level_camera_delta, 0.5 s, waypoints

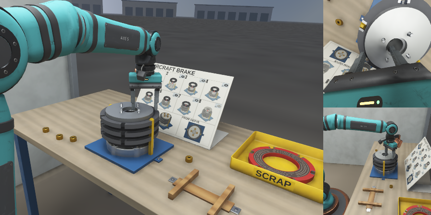R -48 313 841, 0 100 0, -99 0 -14, 70. Camera 482, 1 35 94, 100 -4 0

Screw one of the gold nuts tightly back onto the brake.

R538463480501450500466
